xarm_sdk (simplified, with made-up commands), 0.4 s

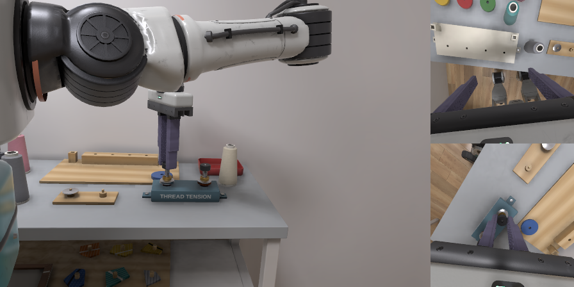R 359 -399 88, 0 0 -100, 97 25 0, 25. L 369 54 208, 0 0 -100, 0 -100 0, 128. Base. Camera -343 -218 316, 89 -38 -24, -38 -92 6
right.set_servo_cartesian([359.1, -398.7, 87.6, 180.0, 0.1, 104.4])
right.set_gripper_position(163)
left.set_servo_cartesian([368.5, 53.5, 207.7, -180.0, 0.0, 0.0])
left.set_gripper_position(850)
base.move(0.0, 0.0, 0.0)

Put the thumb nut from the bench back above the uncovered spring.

right.set_servo_cartesian([359.1, -398.7, 86.7, 180.0, 0.0, 54.0])
right.set_gripper_position(263)
left.set_servo_cartesian([368.7, 53.3, 207.8, -180.0, 0.0, 0.0])
